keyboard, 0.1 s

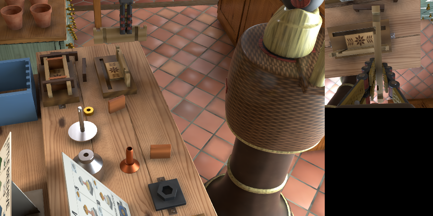R -104 759 1309, 0 100 0, -19 0 98, 13. Base. Camera 941, 3 66 75, 100 -5 0

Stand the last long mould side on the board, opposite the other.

> a5 r1 s5 q4 x13
